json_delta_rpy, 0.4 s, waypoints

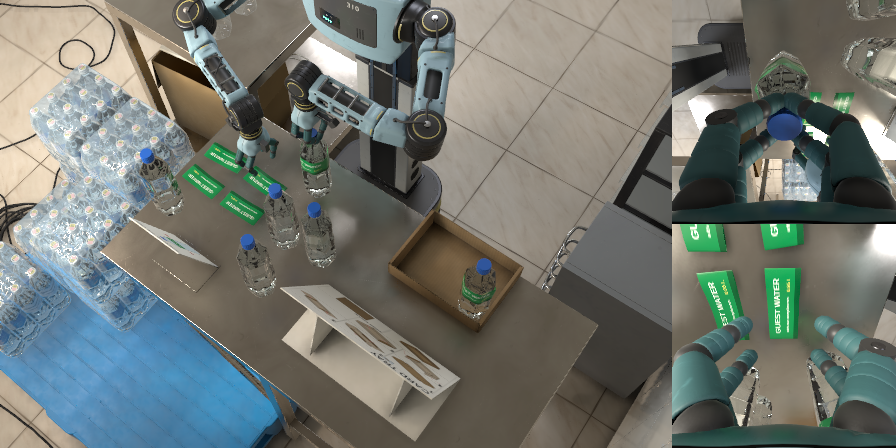R 443 -69 121, 0 0 -100, -100 5 0, 55, tips 18 -36 131, 19 36 131, -19 36 131, -19 -36 131. L 364 69 260, 0 1 -100, 100 -1 0, 0, tips 19 6 129, 19 -6 129, -19 -10 130, -19 11 130. Base. Camera 1164 836 1840, -35 -31 -88, -59 80 -5

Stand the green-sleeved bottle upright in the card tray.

{"right": {"position": {"x": 0.4, "y": 0.0, "z": -0.1}, "thumb": {"thumb_x": 0.0, "thumb_y": -0.2, "thumb_z": 0.0}, "index": {"index_x": 0.0, "index_y": 0.3, "index_z": 0.0}, "middle": {"middle_x": 0.0, "middle_y": 0.3, "middle_z": 0.0}, "ring": {"ring_x": 0.0, "ring_y": -0.3, "ring_z": -0.3}}, "left": {"position": {"x": 0.4, "y": 0.1, "z": 24.0}, "rotation": {"roll": 0.0, "pitch": -0.1, "yaw": 0.0}, "thumb": {"thumb_x": -0.2, "thumb_y": -17.3, "thumb_z": -10.5}, "index": {"index_x": 0.0, "index_y": 27.2, "index_z": -19.2}, "middle": {"middle_x": 0.0, "middle_y": 31.7, "middle_z": -21.1}, "ring": {"ring_x": 0.0, "ring_y": -31.2, "ring_z": -20.3}}}
